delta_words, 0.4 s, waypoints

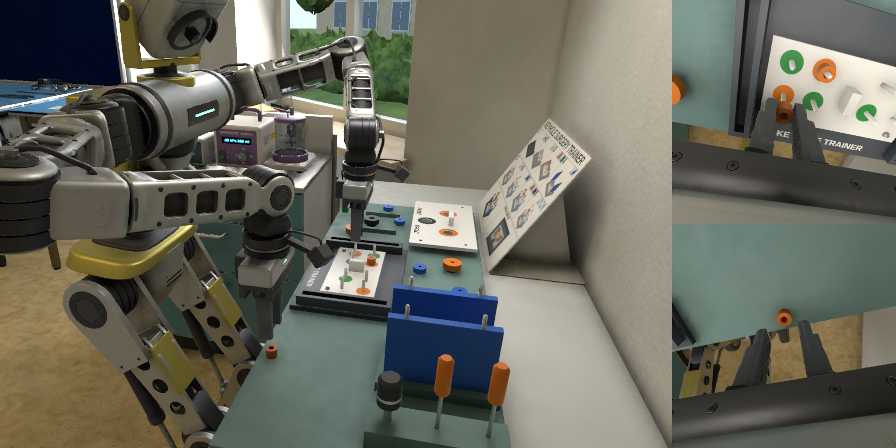R -88 424 625, 0 100 0, -20 0 -98, 30. L 54 414 946, 0 100 0, -20 0 -98, 16. Base. Camera 496, 1 39 92, 100 -2 0

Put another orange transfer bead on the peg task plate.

R right 0 tipaway 0 L down 22 close 16
